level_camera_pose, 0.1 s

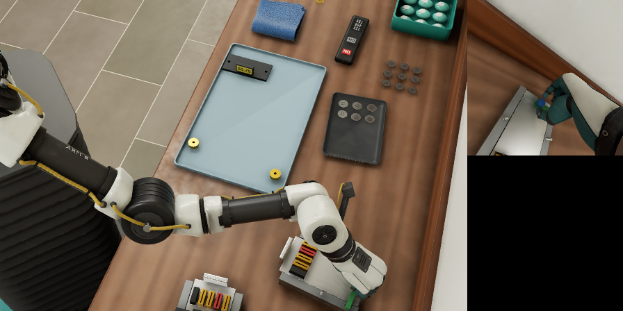R 254 1131 429, 0 100 0, 89 -1 -45, 16, tips 16 25 124, 15 68 126, 7 44 69, -10 41 63, -22 39 57. Base. Camera 1192, 0 84 54, 100 0 0
R563783357500600500589499455016t500500500i500500500m500500500r500500500l500500500 B500500500

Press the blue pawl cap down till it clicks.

R565779356500600500589499455016m499500502r500500502l500499501
